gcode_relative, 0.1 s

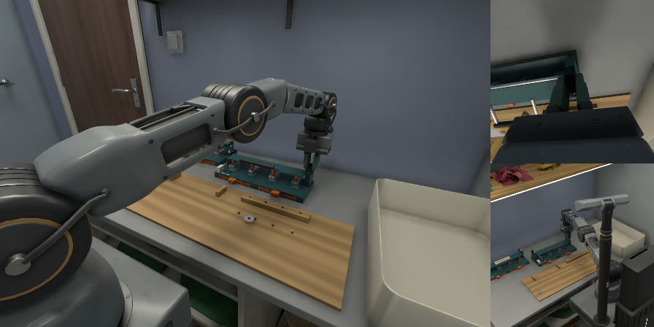R 677 -182 88, 0 0 -100, -6 -100 0, 15. Base. Camera 11 -287 377, 81 42 -41, 46 -89 1

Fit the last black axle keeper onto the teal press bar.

G91 G1 X0.0 Y0.0 Z-3.1 A0.0 B0.0 C0.0 S9.6
